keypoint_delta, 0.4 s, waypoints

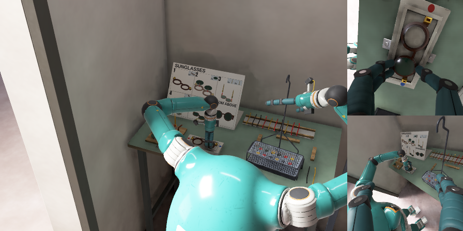R 389 829 1199, -48 58 65, 87 37 32, 126, tips 0 -75 146, 12 74 147, -12 74 147. L 143 1270 1528, -1 100 -3, 17 3 98, 44, tips 0 31 145, 12 -30 147, -12 -31 147. Base. Camera 1312, -2 58 81, 100 3 0

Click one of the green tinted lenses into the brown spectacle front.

R500500500 L500497500496499478504501522t500490501i500512500m500512500 B500500500
